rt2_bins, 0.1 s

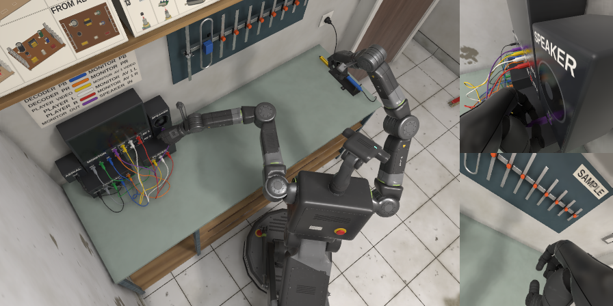R 499 57 529, 0 0 -100, 87 50 0, 8, tips 18 31 106, 18 64 108, 7 43 74, -10 40 66, -22 39 60. L 341 743 138, 37 33 -87, 66 -75 0, 0, tips 17 -36 106, 18 -57 108, 7 -45 63, -10 -43 57, -22 -41 52. Base. Camera -452 436 1604, 45 -1 -89, 11 -99 6

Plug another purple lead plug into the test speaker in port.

0 128 128 128 128 128 128 233 128 128 128 128 128 128 128 128 128 128 128 128 128 128 128 129 129 128 128 128 128 255 128 128 128 129 128 127 128 128 128 128 128 128 128 128 128 128 128 128
